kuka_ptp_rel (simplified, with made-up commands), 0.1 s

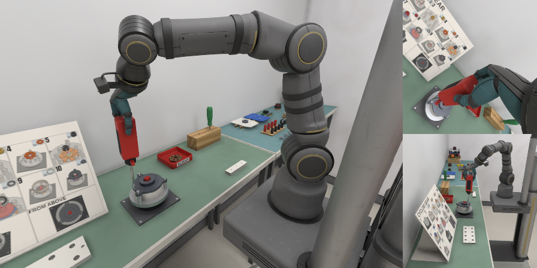R joints -36 8 22 85 -37 70 62, 380 324 287, 1 -5 -100, 100 4 1, 35, tips 22 15 105, 16 63 105, 3 61 105. Torso joints 482. Base. Camera -71 489 453, 67 -63 -39, -68 -73 -1

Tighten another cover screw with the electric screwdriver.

PTP_REL {A1 -0.05, A2 0.10, A3 -0.01, A4 0.08, A5 -0.18, A6 0.08, A7 0.01}
GRIP(20.4)
